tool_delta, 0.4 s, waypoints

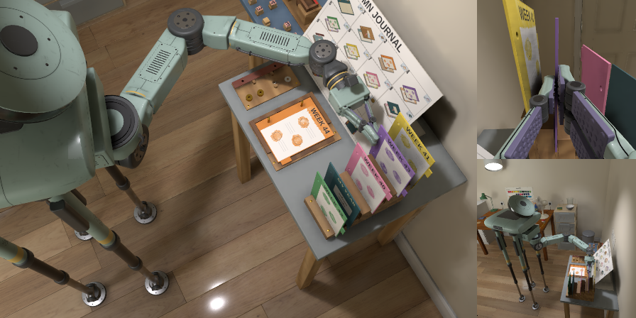R 287 1189 527, 46 0 -89, -89 5 -46, 2. Base. Camera 2198, -3 93 37, 100 3 0

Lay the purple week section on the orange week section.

R523499468500500500498 B500500500
